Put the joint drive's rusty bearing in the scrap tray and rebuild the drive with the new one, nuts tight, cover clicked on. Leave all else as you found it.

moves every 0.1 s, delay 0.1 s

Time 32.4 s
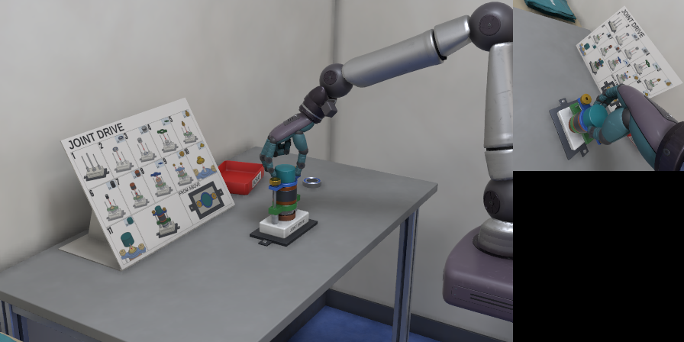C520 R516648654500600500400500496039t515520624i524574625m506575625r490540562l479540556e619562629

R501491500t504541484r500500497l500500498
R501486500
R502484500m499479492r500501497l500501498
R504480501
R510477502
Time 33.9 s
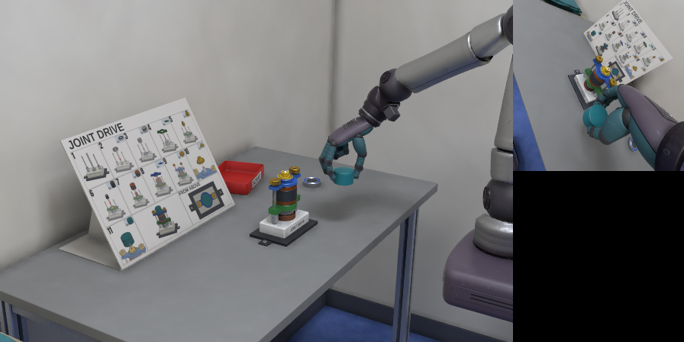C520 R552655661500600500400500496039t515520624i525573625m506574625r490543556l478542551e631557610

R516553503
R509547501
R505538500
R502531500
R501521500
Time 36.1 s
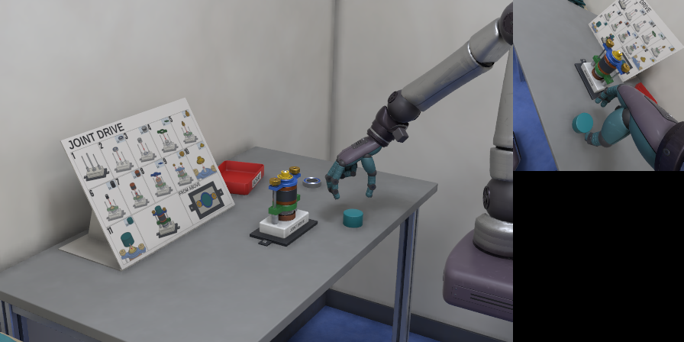C520 R556663662500600500400500496063t515508624i524585625m506586625r490541562l478540557e631558617

R462448491r500500502
R452457489r500500502l501500501
R445467487
R441476487r500499501
R442483486
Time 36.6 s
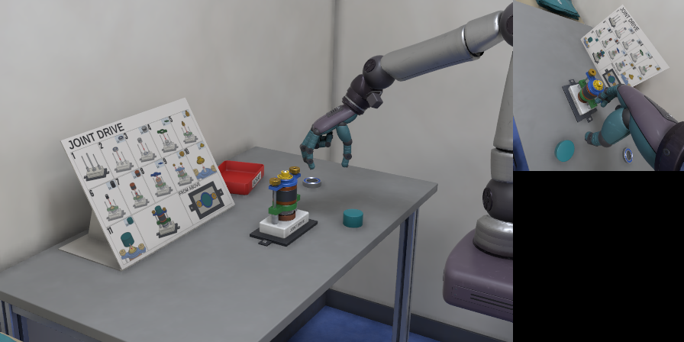C520 R539644658501600500400501496062t515508624i524585625m506585625r490541565l479539559e630557612

R446489487
R454497489e482508531
R463504491
R477512494
R488516497
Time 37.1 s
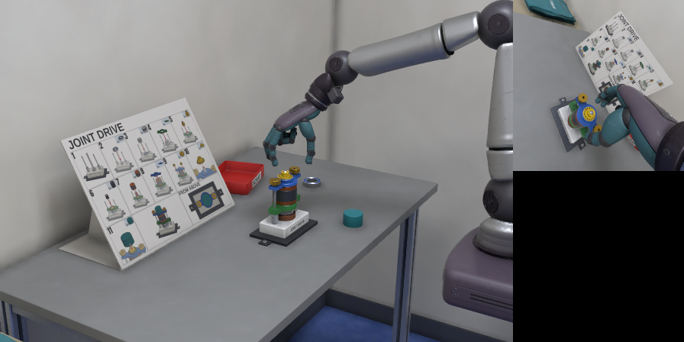C520 R518642654501600500400501496062t515508624i524585625m506585625r490540566l479540559e623560625

R496516498
R500512499
R501507500
hold
hold
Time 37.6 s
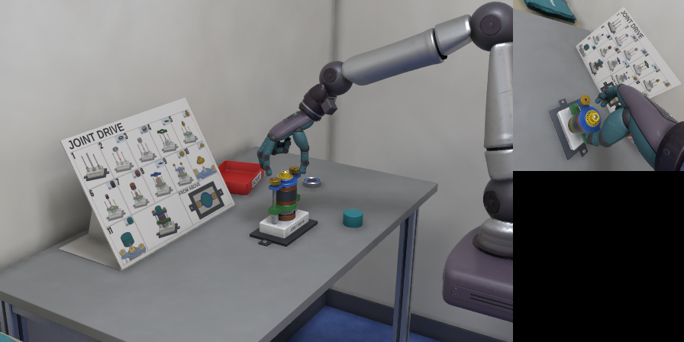C520 R516647654500600500400500496062t515508624i524585625m506585625r490540566l479540559e620562629

R501500500
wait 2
R501500500t500512500i500488500m500488500
R501501500
Rt500511500i500488500m500488500
Rt500510500i500487500m500488500
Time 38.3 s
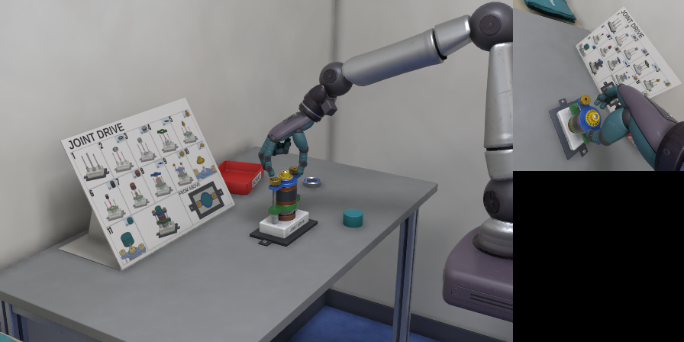C520 R516647654500600500400500496045t515516625i524576626m506577625r490540566l479540559e620562629

Rt500510500i500488500m500488500
Rt500510500i500487500m500488500
Rt500511500i500494500m500494500
Rt500503499i500498499m500499499
Rt500502499i499498499m500500499r500500499l500500499
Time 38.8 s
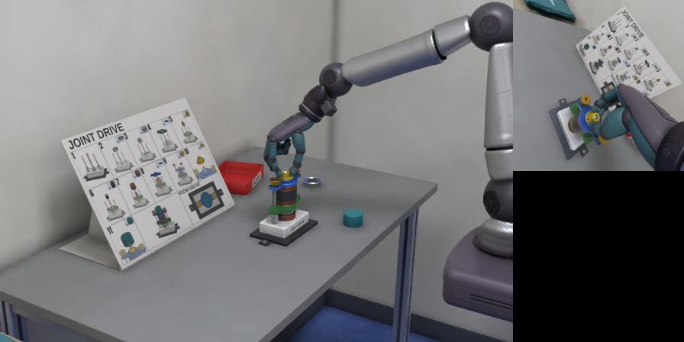C520 R516648654500600500400500496015t515531625i524561626m506560626r490540566l479540559e620562629

Rt500504497i499496498m500498498r500500497l500500497
Rt500504499i499496499m500496499
R501498500t500502500m500497500r500500497
R501494500t500503500i500497500m500497500r500500497l500501498
R502488499t500505499l500501498
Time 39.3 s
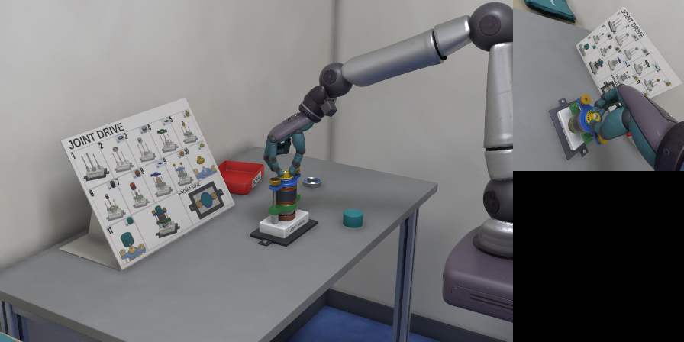C520 R516648654500600500400500496012t515532624i523558625m506559625r490540563l479540556e620562629

R503480499t500506498m500497499r500501498l500501498
R506476497500499500500i499496499m500496499r500501498l500501498
R514480492500496500500
R524489485500493500500r500501498
R537502478500490500500t501506499i500497499l500500499
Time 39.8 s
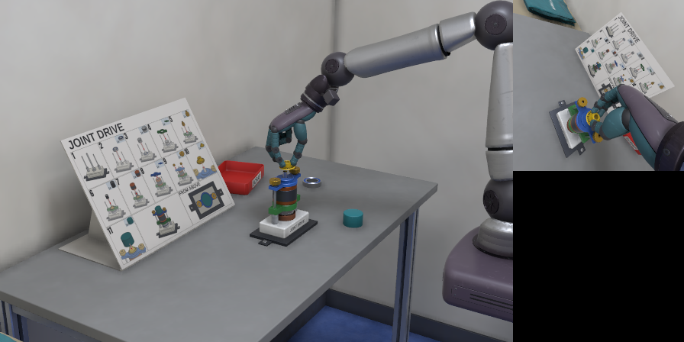C520 R517641653500600500400500495011t515532624i523557625m506559625r490541559l478541553e622560625

R545512472500488500500
R549524470499487500500
R547534471499488500500t501507498r500501499
R540546476499490500500t501508498m500496498l501500499
R532554481500492500500t501509498i499496499r499501499
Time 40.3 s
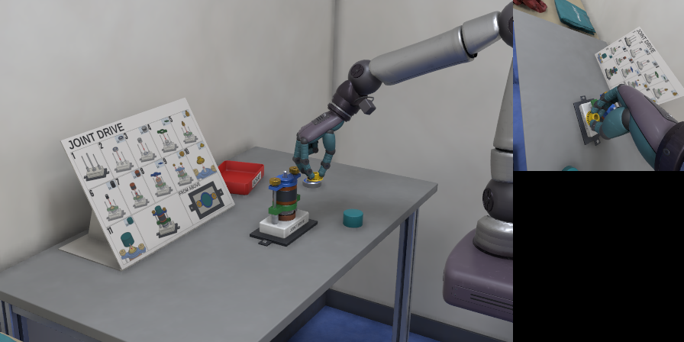C520 R534646642500600500402500479011t515532624i524557625m506559625r490542558l478541552e630557612

R522557487500494500500t501508498i499497499r499501499
R515556492500496500500t501506498
R509550495t501507498m499496498
R506544497t501508498i499496499
R503536498500499500500t501509497m499495498
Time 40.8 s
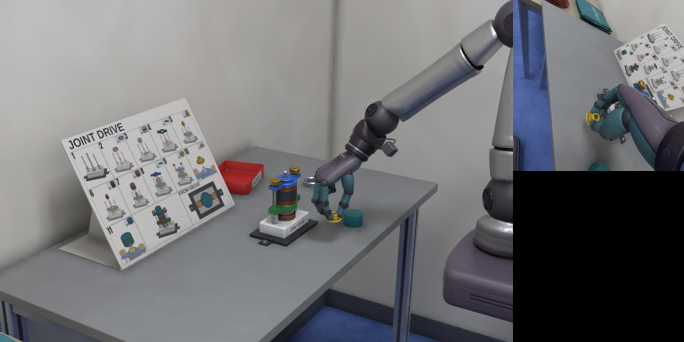C520 R543669636500600500404500471010t516532624i524557625m507558625r490543557l479541552e629559621

R502528499r500500499l500501499
R501520500t501510497i499495498
R501513500t501506499i499496499m500496499
Rl500499501
Rr500500501
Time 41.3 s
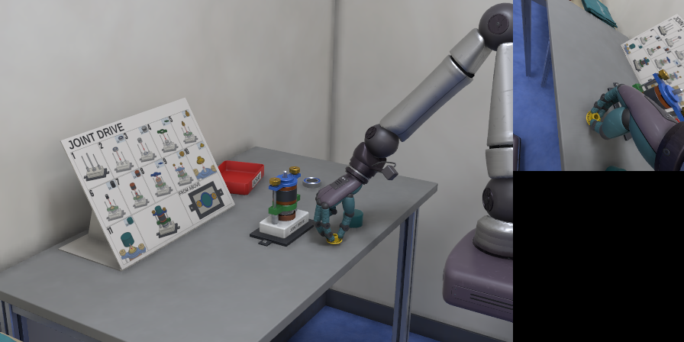C520 R544680636500600500404500470010t516533624i524557625m506558625r490543556l478542551e626563635

hold
hold
Rt500504499i500498499m500498499
R501499500t500500499i500501500m500500501r500500499
Rt500498500i500502500m500502500
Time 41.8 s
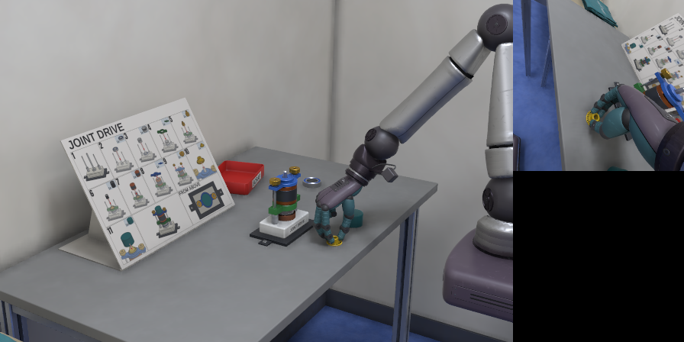C520 R544681636500600500404500470011t516532624i524557626m506558625r490543557l478541552e626564636

R501498500t500496500i500504500m500504500
R501494500t500490500i501513500m500512499r500499502l500500502
R501487500t500486500i500516500m500516500r500499504
R500474500t500491500m500512500l501498505
R499461500500502500500r500499506l501499503
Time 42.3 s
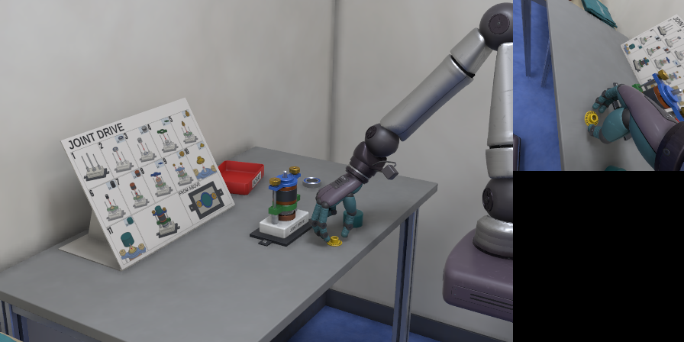C520 R544679636500600500404500470037t516520624i524572626m506572625r490542559l478541554e627563634

R497447500500504500500r500499505l500500503
R495439501500509500500r500499505l500500502
R490439502500515500500r500500502
R484445503500523500500r500500501l501500501
R479458505500530499500r500500501l501500501
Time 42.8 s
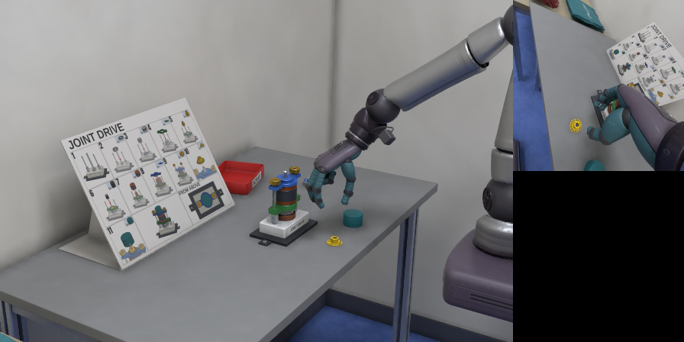C520 R541657637500600500402500482042t515518624i524575626m506575625r490540565l478540558e630557609

R475471506500535499500
R476482506500534500500
R477488506500531501500l500499501
R480491505500528501500
R481492505500526501500
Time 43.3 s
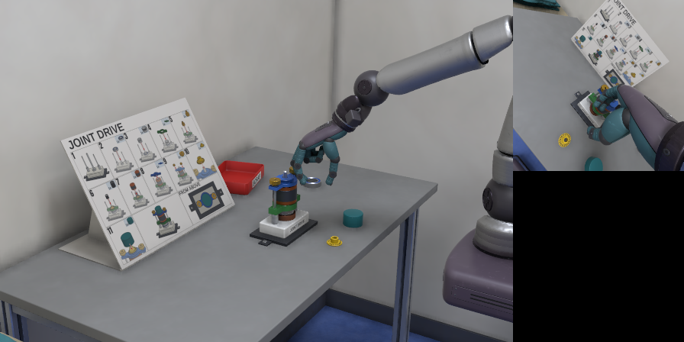C520 R532647639501600500404501526042t515518624i524575626m506575625r490540566l479539559e631557600

R481492504500526501500
R481492505500527501500
R479491506500529501500
R476490507501534501500
R472489508501538501500
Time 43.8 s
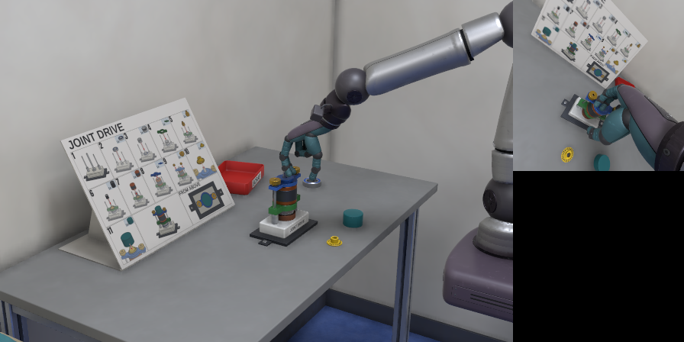C520 R524644641501600499420501560042t515518624i524575626m506575625r490540566l478539559e628557611

R471490508502540500500
R473494508501538500500e452515533
R477501506501533500500e454516527
R483509505501525500500
R490516503501516500500
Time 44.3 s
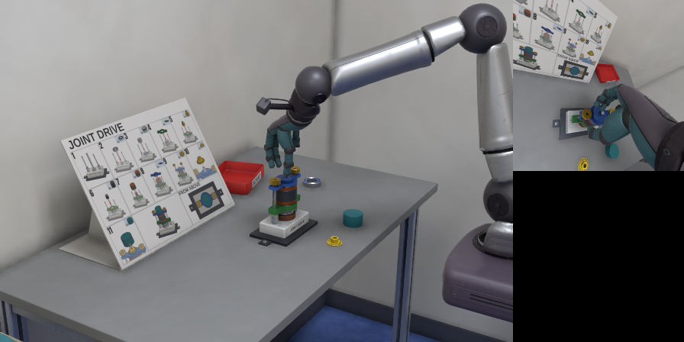C520 R512642644500600500460501592042t515518624i524575626m506575625r490540566l478539559e612562625

R496520502500509500500
R499518501
R501513500
hold
hold
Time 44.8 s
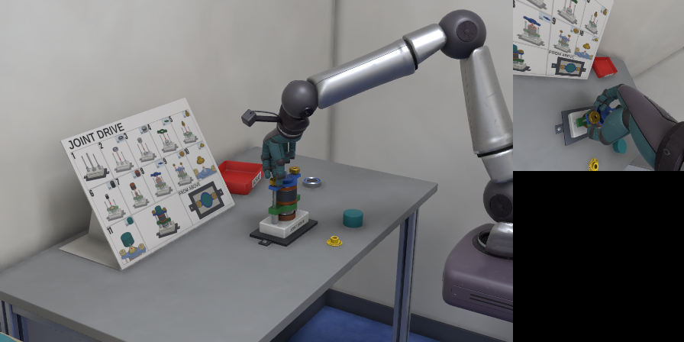C520 R510648644501600500471500596042t515518624i524575626m506575625r490540566l478539559e603565628

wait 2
R501500500t500509500i500489500m501490500
Rt500512500i500487500m501488500
Rt499511500i500486500m500487500
Rt500510500m500494499
Rt500499500i500497499m500499499
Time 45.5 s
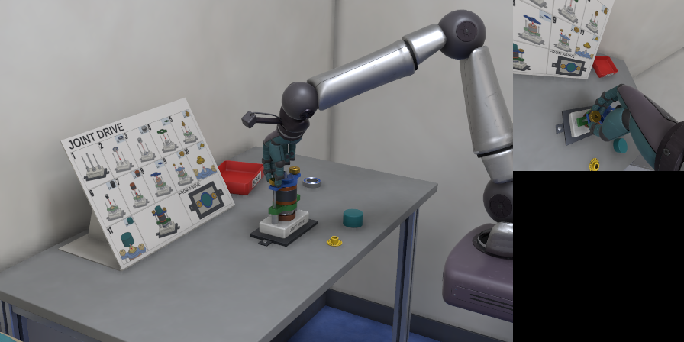C520 R510649644501600500471500596021t515528624i524564626m507564626r490540566l478539559e603566629

R502500500500496500500t501507498i499494498m500496498r500500499l501500499
R501500500500479500500t501515495i498490497m499492497r500500497l501500497
R501500500500458500500t502521493i498488496m499489496e532492504
R502499500500443501500m499491496r500500497l501500497
R502500500500437501500t502514496m500493498r500500497l501501497e540499523
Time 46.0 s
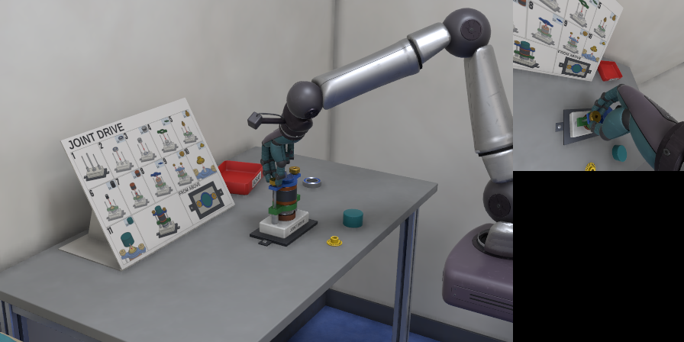C520 R510649644501600500454501589017t515530624i524562626m506562625r490540564l479539557e607564629

R502500499500437501500t502516495i498488496m500492497r500500497
R501500499499437501500t502519494i498486496m500491497r500500497l500500498e529529571
R501499500499436501500t502520493i498486495m500490496r500500497l500500498
R501499500499436501500
R502499500499450502500r500501497l500501498
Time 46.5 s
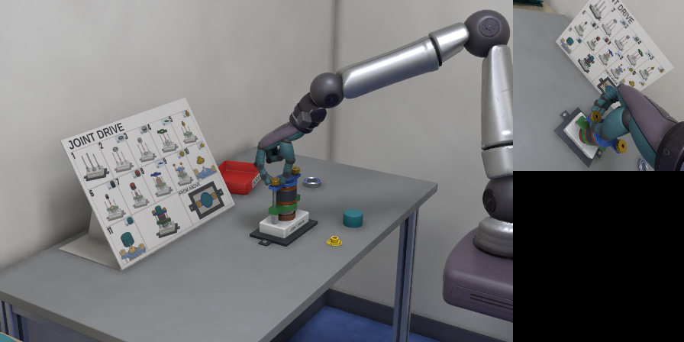C520 R510649644502600501402501520017t515530624i525562626m506561625r490540560l479539553e621570647

R502499500
R502499500499488501500
Rt502516495i497489497m500493498r499501499l500501499
Rt502517495
Rt502519494i497488496m499492497r500501499
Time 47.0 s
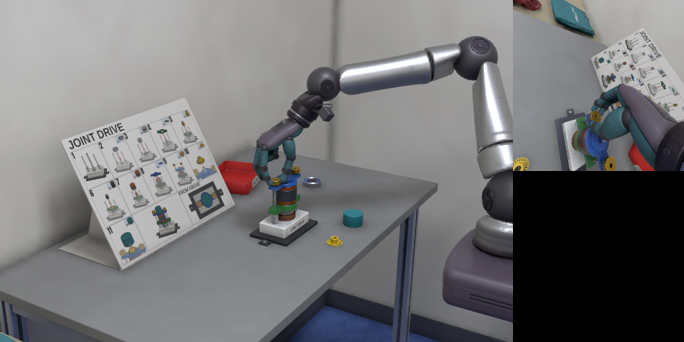C520 R510649645499600500403500476017t515530624i525562626m506561625r490541557l479541551e623586667

R501499499500508499500t501511497i499492498m499495498e500492492
R501500499500527499500t500502499i500498499m500499499r500499500
R501501498500546499500t500498500i500502500m501502500
R502501498501559499500t500496500i500504500m501504500e487433404
R501500500501562500500t501493500i500510500m500509500r500500502l500499501
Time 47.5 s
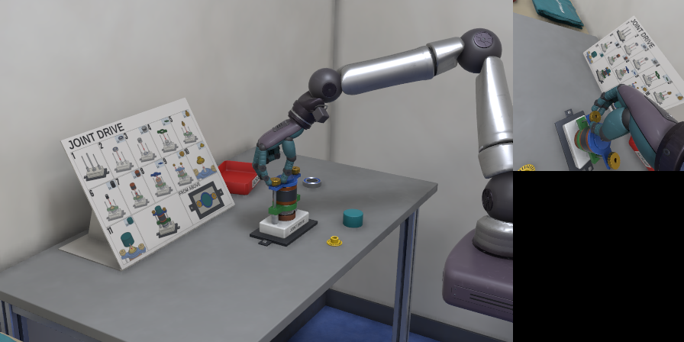C520 R510649644501600500400501498020t514528624i525563626m506563626r490541556l478541551e623577658

R492496507501547502500t500483500i500518499m499519499r500500504l500499504
R483495514501528502500t500487500m499520498r500500507l501498506
R483496519i499509499m500510499
R490499520m500501500r500500504l500500502
R495499519m500496501r500500502l500500502
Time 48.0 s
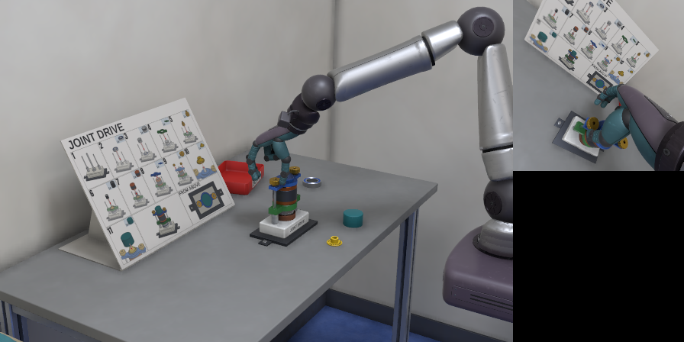C520 R506649647500600500416501554057t515511624i524581625m506585624r490540563l479539556e614565636

R494499518t499508500r500500502
R489499514t499512500
R486499508t500514500i500499500r500500501l500500502
R487499498t502513500
R490499490t503510500e491504503
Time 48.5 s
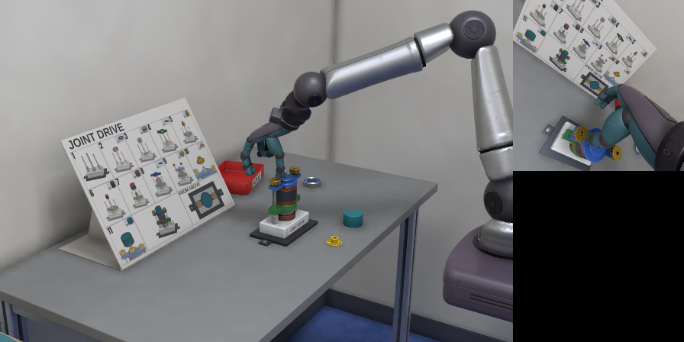C520 R503649654501600500416501555056t512510624i524581625m506581625r490540566l478539559e611568640

R494499485t502500500
R497499484t501495500
R501499484t501493500
R506500484t501491501
R512500488t501490501
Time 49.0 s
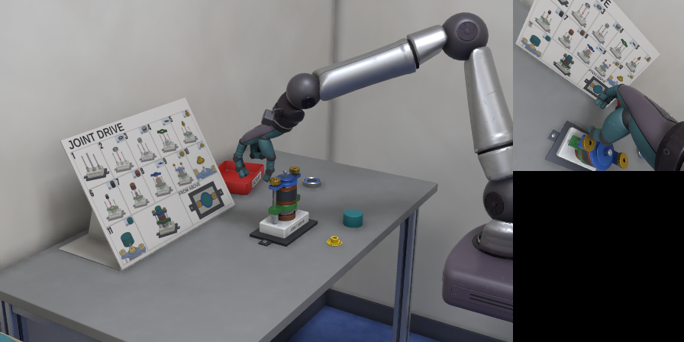C520 R499649649500600500416500555046t514520623i524581625m506581625r490540566l478539560e608568639

R516501493t501487501
R517500501t498486501
R515500508t496489500
R511499514t495493500
R507499518t494497499
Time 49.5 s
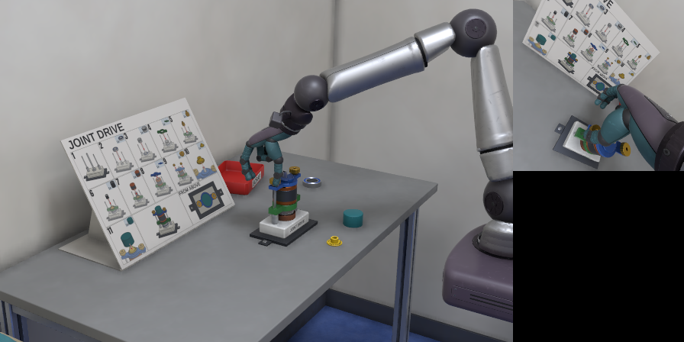C520 R504649646500600500416500555057t519508625i524581625m506581625r490540566l478539560e612566636

R502500519t494501499
R496500518t494505500
R491500513t495509500
R487499508t498511500
R488499499t501511500
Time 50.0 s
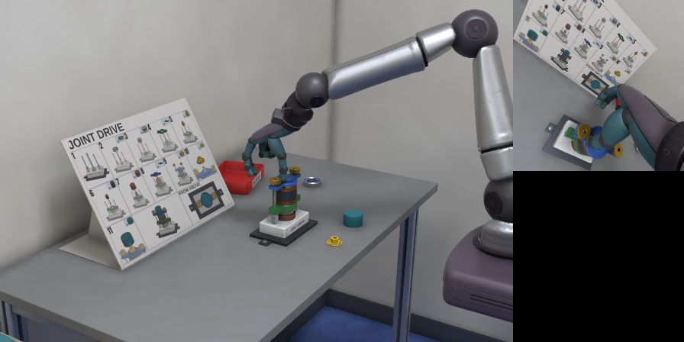C520 R504649653500600500416500555062t511504624i524581625m506581625r490540566l478539560e612567639

R491499492t503509500
R494499486t504506500e494501500
R497499483t505503500
R500499482t507500501
R506500483t507496501
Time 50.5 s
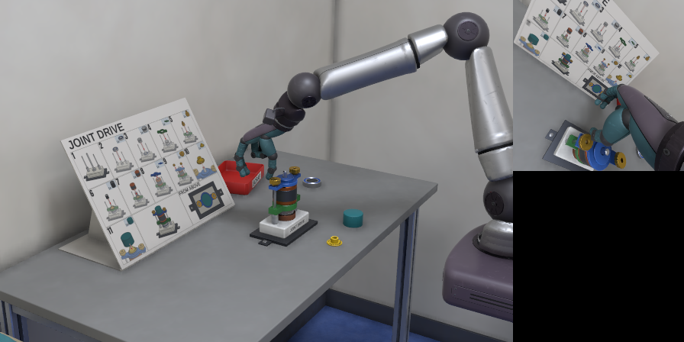C520 R500649651500600500416500554046t510520623i524581625m506581625r490540566l478539560e608568640

R511500488t506492501
R515501493t504490501
R516500501t501488501
R515500507t498489501
R512499513t495491500
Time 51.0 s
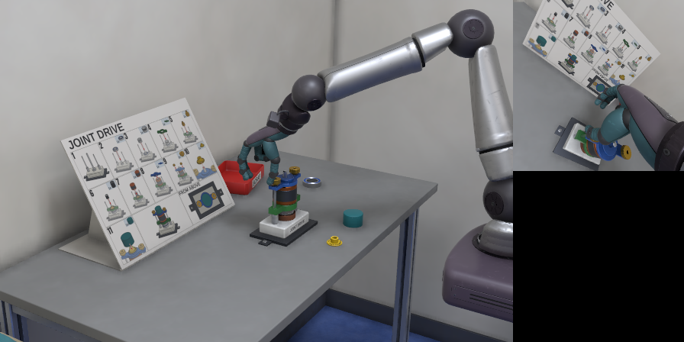C520 R502649646500600500416500554049t521517624i524581625m506581625r490540566l478539560e611566637

R508500518t493493500
R503500520t491497500
R497500519t490503500
R491500515t491509500
R487499509t494512500
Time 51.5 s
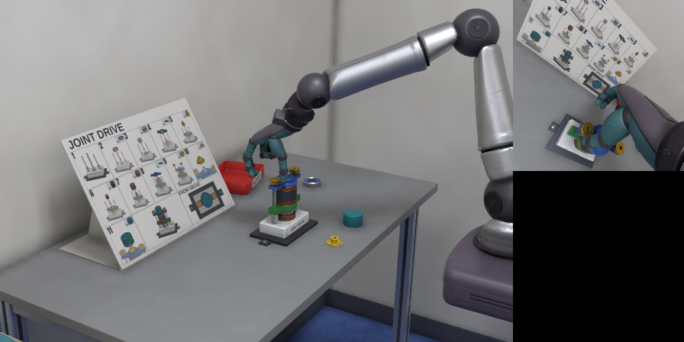C520 R505649651501600500416501555065t516500624i524581625m506581625r490540566l478539560e612566638

R487499500t499513500
R490499492t502510500
R495499486t503506500e494502499
R497499484t504503500
R501499483t505499500
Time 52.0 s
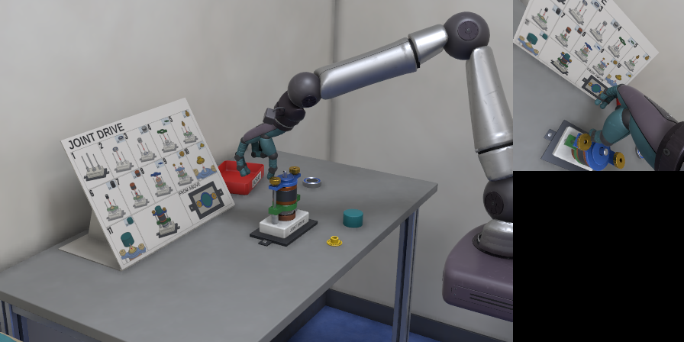C520 R500649652501600500416500554048t509517624i524581625m506581625r490540566l478539560e609568640

R506500483t507496501
R511500487t507492501
R515501493t505489501
R516500501t502487501
R516500508t499487501
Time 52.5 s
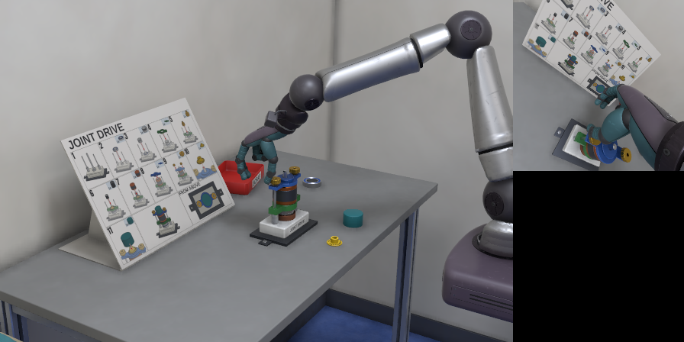C520 R501649646500600500416500554045t519521624i524581625m506581625r490540566l478539560e610567637

R512500514t496490500
R508500518t493493500
R502500519t491497500
R496500519t491503500
R491500515t492508500
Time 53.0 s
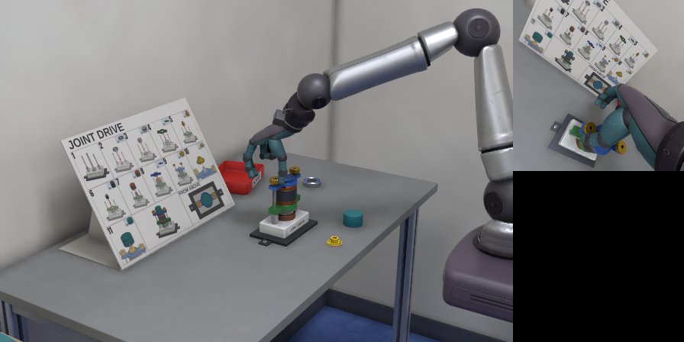C520 R505649649500600500416500555064t520501624i524581625m506581625r490540566l478539560e613566637

R487499509t495512500
R488499500t499513500
R490498492t503512500
R494499486e494501500
R497499483t505504500
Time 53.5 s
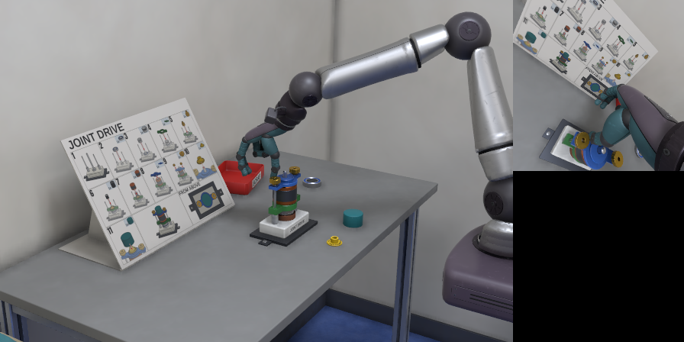C520 R501649653501600500416500554052t509514624i524581625m506581625r490540566l478539560e609568640

R501500483t505500501
R506500484t507496501
R511500488t507492501
R515501493t505489501
R517500500t501488501
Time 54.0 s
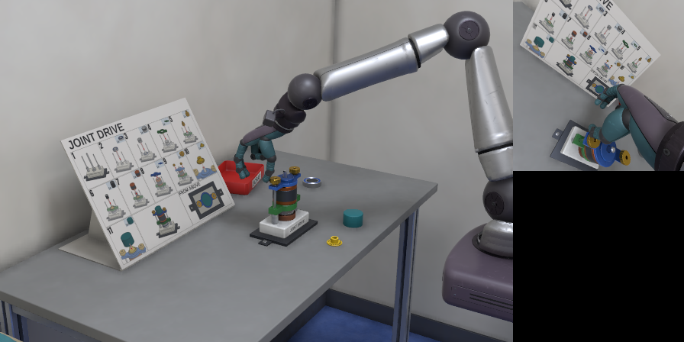C520 R500648647500600500416500554043t517523624i524581625m506581625r490540566l478539560e609567638

R516500506t498488501
R519500503t496490500
R521500498t494493500
R519500495t493497500
Rt497503500
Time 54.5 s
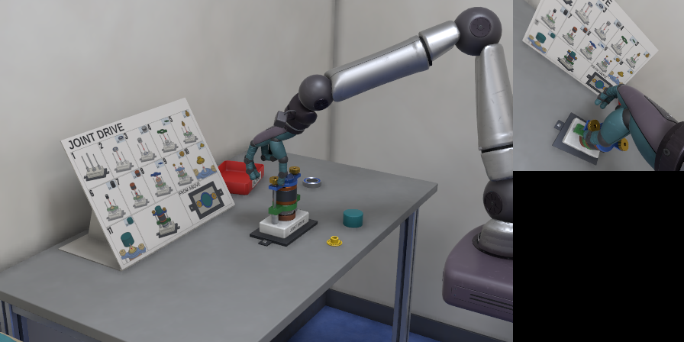C520 R507649646500600500416500555058t518508625i524581625m506581625r490540566l478539560e614565634

Rt499505500
hold
Rt500503500
hold
R498499502
R490499507
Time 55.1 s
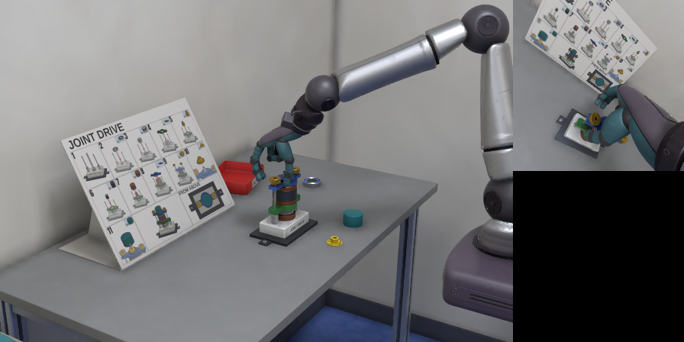C520 R509649645500600500416500555053t515512625i524581625m506581625r490540566l478539560e616563632

R486499512
R490499517
R495499518e497507514
R495499519t499506500
R491500516t499510500
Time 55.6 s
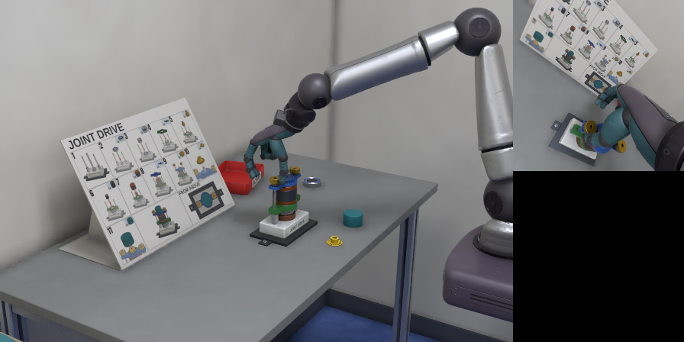C520 R505649649501600500416501554061t516505624i524581625m506581625r490540566l478539560e613566636

R487499511t500512500
R486499503t503513499
R489498494t504510499
R493499487
R496499484t501499500
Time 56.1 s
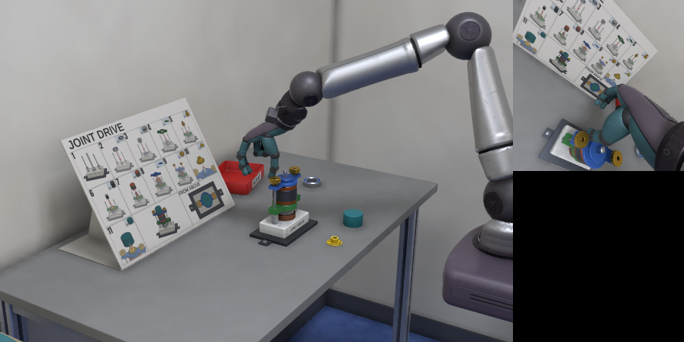C520 R501649653501600500416501554048t514517624i524581625m506581625r490540566l478539560e610569641

R499499483t501495501
R503500484t501493501
R509500486t502491502
R514500491t501489501
R516500497t500487501
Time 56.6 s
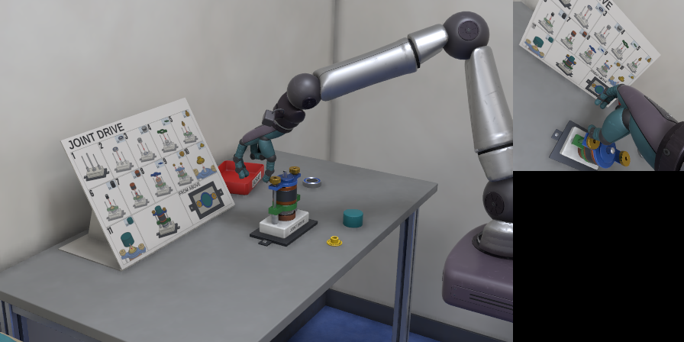C520 R500648647500600500416500554045t517521624i524581625m506581625r490540566l478539560e608568638

R516500505t497488500
R514500511t496491500
R510500516t494494500
R505499519t493499500
R498499519t493503500
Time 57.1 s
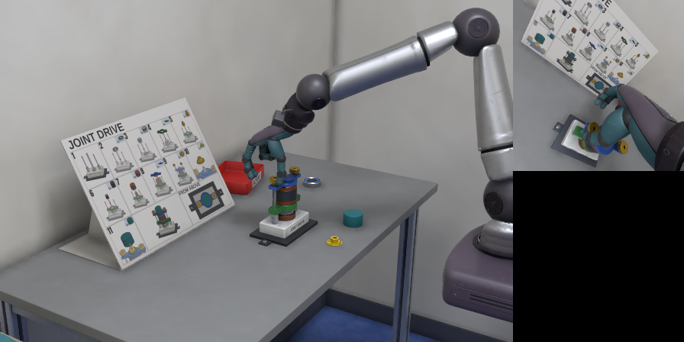C520 R505649648500600500416500555061t519505625i524581625m506581625r490540566l478539560e613566636

R493499516t494507500e494508514
R488500511t497510500
R488498507t500511500
R490496505t503511500
R496492503t503507500
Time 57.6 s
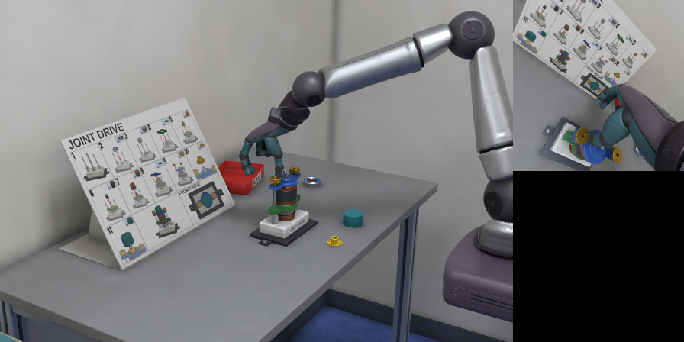C520 R502649654501600500416501554056t510510624i524581625m506581625r490540566l478539560e611568640

R501488501500502501500t503502500
R508487495500507501500t502499500
R516490486500516500500t502497500
R522495479500523500500
R525498474500527500500
